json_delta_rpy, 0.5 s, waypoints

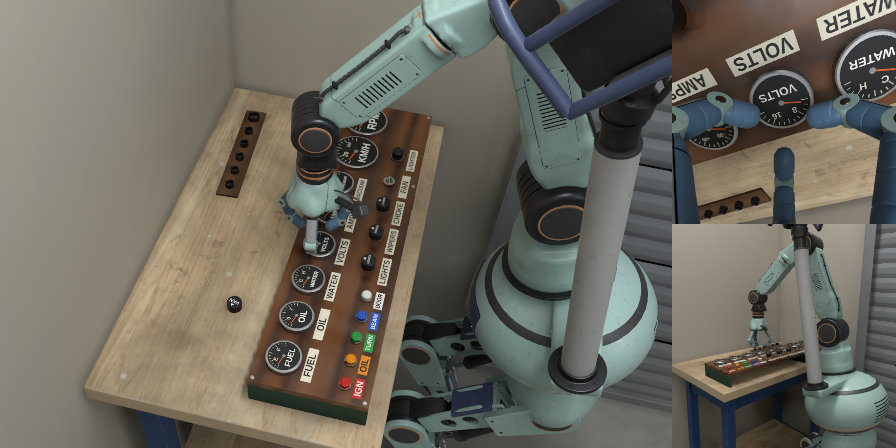R 343 76 91, -3 0 -100, 79 62 -2, 40, tips 0 -29 133, 24 14 132, -24 14 132. Camera 172 896 1084, 11 -65 -75, -97 -22 5

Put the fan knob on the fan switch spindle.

{"arm": {"position": {"x": 86.1, "y": 96.1, "z": -29.1}, "rotation": {"roll": 0.3, "pitch": -1.5, "yaw": 40.7}, "grip": 0.29, "thumb": {"thumb_x": 0.0, "thumb_y": 0.1, "thumb_z": 0.0}, "index": {"index_x": 0.4, "index_y": 0.1, "index_z": -0.5}, "middle": {"middle_x": 0.0, "middle_y": 0.4, "middle_z": -0.5}}}
